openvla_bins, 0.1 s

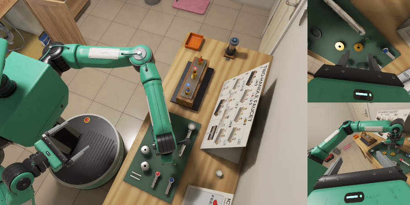R -281 122 809, 63 -51 59, 70 70 -15, 110. L 58 247 1051, 6 44 90, 8 89 -44, 56. Base. Camera 1937, -7 -44 -90

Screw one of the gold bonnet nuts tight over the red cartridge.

128 128 128 128 128 128 255 128 130 132 128 128 128 131 128 128 128
